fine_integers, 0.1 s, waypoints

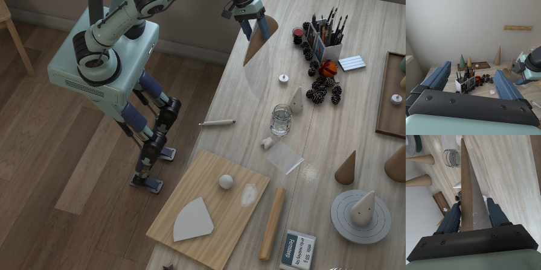R 455 46 248, 47 -20 -86, -84 22 -50, 58. L 341 303 386, 97 -21 -8, -22 -96 -16, 94. Camera 676 -1213 1435, -19 55 -81, 95 30 -2
45546,4565,24773,-16895,22351,-6627,5838,34061,30263,38553,22419,-4267,21063,9400

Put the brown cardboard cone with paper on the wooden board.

45685,482,26617,-17740,21268,-6503,5537,34057,30244,38558,22428,-4258,21063,9400
